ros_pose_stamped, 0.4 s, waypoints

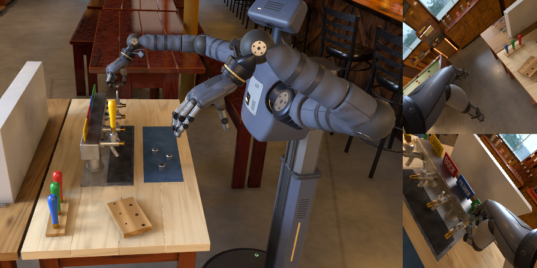R 574 -546 236, -1 0 -100, 92 40 -1, 3, tips 18 33 106, 18 59 108, 6 43 70, -10 41 62, -22 40 56. L 403 440 528, 0 0 -100, -100 0 0, 96, tips 15 12 123, 21 -106 124, 4 -106 125, -13 -107 122, -28 -104 102. Base. Camera 609 1285 969, -21 -86 -47, -98 20 6
right_pose: {position: {x: 0.5744, y: -0.5463, z: 0.2355}, orientation: {x: -0.548, y: -0.836, z: 0.003, w: 0.002}}
right_gripper: {position: 0.0034}
right_thumb: {thumb_x: 0.0175, thumb_y: 0.0330, thumb_z: 0.1061}
right_index: {index_x: 0.0181, index_y: 0.0593, index_z: 0.1081}
right_middle: {middle_x: 0.0065, middle_y: 0.0434, middle_z: 0.0695}
right_ring: {ring_x: -0.0095, ring_y: 0.0410, ring_z: 0.0617}
right_little: {little_x: -0.0215, little_y: 0.0402, little_z: 0.0556}
left_pose: {position: {x: 0.4025, y: 0.4400, z: 0.5285}, orientation: {x: -0.707, y: 0.707, z: 0.000, w: 0.000}}
left_gripper: {position: 0.0960}
left_thumb: {thumb_x: 0.0150, thumb_y: 0.0120, thumb_z: 0.1231}
left_index: {index_x: 0.0211, index_y: -0.1056, index_z: 0.1242}
left_middle: {middle_x: 0.0040, middle_y: -0.1062, middle_z: 0.1253}
left_ring: {ring_x: -0.0126, ring_y: -0.1069, ring_z: 0.1215}
left_little: {little_x: -0.0281, little_y: -0.1044, little_z: 0.1022}
base: {forward: 0.0000, left: 0.0000, turn_left: 0.000}

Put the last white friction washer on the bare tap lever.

right_pose: {position: {x: 0.5752, y: -0.5477, z: 0.2127}, orientation: {x: -0.542, y: -0.840, z: 0.001, w: 0.001}}
right_gripper: {position: 0.0005}
right_thumb: {thumb_x: 0.0175, thumb_y: 0.0343, thumb_z: 0.1055}
right_index: {index_x: 0.0181, index_y: 0.0574, index_z: 0.1072}
right_middle: {middle_x: 0.0063, middle_y: 0.0431, middle_z: 0.0711}
right_ring: {ring_x: -0.0096, ring_y: 0.0410, ring_z: 0.0616}
right_little: {little_x: -0.0211, little_y: 0.0393, little_z: 0.0568}
left_pose: {position: {x: 0.4026, y: 0.4400, z: 0.5284}, orientation: {x: -0.707, y: 0.707, z: 0.000, w: 0.000}}
